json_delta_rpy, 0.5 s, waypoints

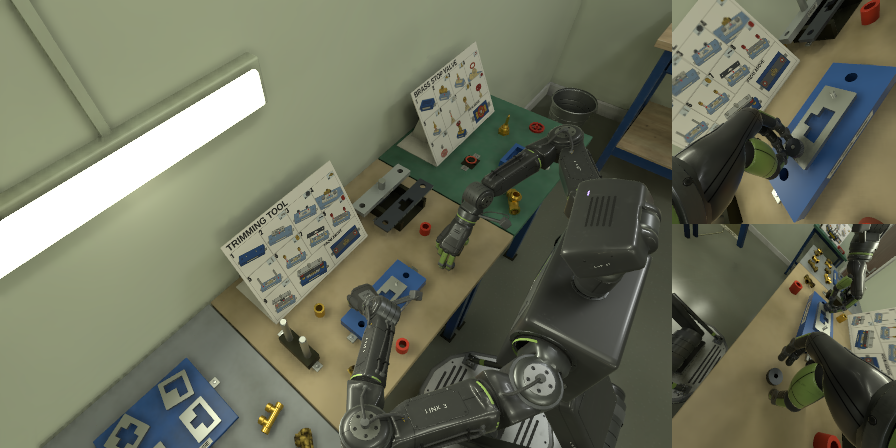R 323 -143 41, -1 -1 -100, 13 99 -1, 46, tips 15 16 124, 24 77 126, 6 78 125, -10 40 66, -21 39 60. L 445 147 57, 2 0 -100, -85 53 -1, 0, tips 9 -43 120, 26 -64 126, 5 -50 121, -10 -40 59, -21 -40 54. Base. Camera 166 585 1143, 39 -47 -79, -81 -58 -6

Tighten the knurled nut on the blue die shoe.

{"right": {"position": {"x": -1.7, "y": -0.7, "z": 0.6}, "rotation": {"roll": 0.1, "pitch": -0.1, "yaw": 0.0}, "thumb": {"thumb_x": 0.0, "thumb_y": 0.2, "thumb_z": 0.0}, "index": {"index_x": 0.0, "index_y": 0.2, "index_z": 0.0}, "middle": {"middle_x": 0.0, "middle_y": -0.1, "middle_z": 0.0}, "ring": {"ring_x": -0.3, "ring_y": 0.4, "ring_z": 0.5}, "little": {"little_x": -0.4, "little_y": -0.3, "little_z": 0.7}}, "left": {"position": {"x": -1.0, "y": -1.0, "z": 0.9}, "rotation": {"roll": -0.1, "pitch": 0.1, "yaw": 0.1}, "thumb": {"thumb_x": 10.3, "thumb_y": -26.6, "thumb_z": -13.7}, "index": {"index_x": -5.5, "index_y": 25.5, "index_z": -9.1}, "middle": {"middle_x": -0.6, "middle_y": 11.3, "middle_z": -5.3}, "ring": {"ring_x": -1.0, "ring_y": -1.7, "ring_z": -2.5}, "little": {"little_x": -0.2, "little_y": -1.7, "little_z": -2.3}}, "base": {"forward": -0.1, "left": -0.1, "turn_left": 0.0}}
